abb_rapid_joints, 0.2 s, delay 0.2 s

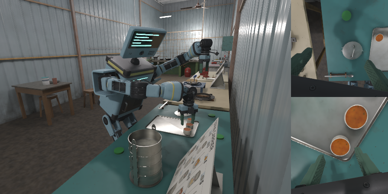R joints 116 8 -97 69 93 -83 -84, 572 -18 83, 0 0 -100, 58 81 0, 62. L joints 148 55 -95 82 -74 114 -149, 499 390 365, -1 0 -100, 0 -100 0, 110. Torso joints 415. Base. Camera 986 -897 534, -63 72 -28, 76 65 -3
T_ROB_R: MoveAbsJ [116.2,8.0,-97.5,68.5,93.3,-83.3,-84.0], vmax, fine, tool0;
T_ROB_R: g_MoveTo 62.4;
T_ROB_L: MoveAbsJ [148.2,54.5,-94.7,82.4,-73.6,114.2,-149.4], vmax, fine, tool0;
T_ROB_L: g_MoveTo 110.0;
Set_torso [414.6];
Set_base [0.0,0.0,0.0];

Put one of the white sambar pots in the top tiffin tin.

T_ROB_R: MoveAbsJ [115.2,7.2,-99.4,67.8,92.9,-81.0,-85.0], vmax, fine, tool0;
T_ROB_L: MoveAbsJ [148.0,54.6,-94.7,82.4,-73.6,114.1,-149.4], vmax, fine, tool0;
